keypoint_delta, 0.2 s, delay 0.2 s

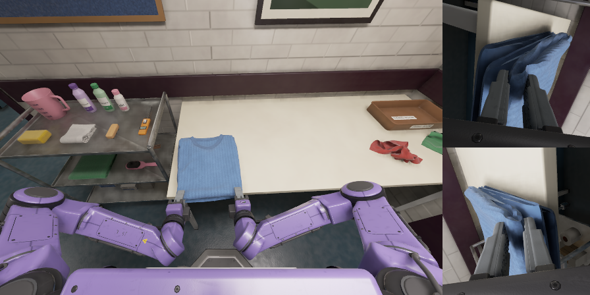R 68 621 255, -6 48 87, 3 88 -48, 21. L -160 621 242, -5 48 87, -3 -88 48, 21. Base. Head 0 52. Camera 682, 0 78 62, 100 0 0

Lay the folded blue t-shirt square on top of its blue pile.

R500492499500497502500505498 L500492499500498501500506497 B500500500 E500500
